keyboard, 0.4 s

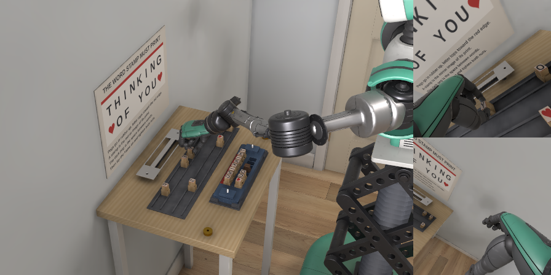R 243 661 1635, 0 100 0, -93 0 38, 96, tips 15 -12 123, 21 106 124, 4 106 125, -13 107 122, -28 104 102. L -50 1057 1344, -16 99 6, 91 17 -37, 4, tips 16 -33 123, 16 -60 124, 6 -44 73, -10 -40 65, -21 -39 59. Base. Camera 1939, 0 60 80, 100 0 0

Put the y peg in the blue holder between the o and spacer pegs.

L> r7 x4 thumb 2 -22 -9 index 4 21 -11 middle 0 0 -3 ring 0 0 -3 little 0 0 -2
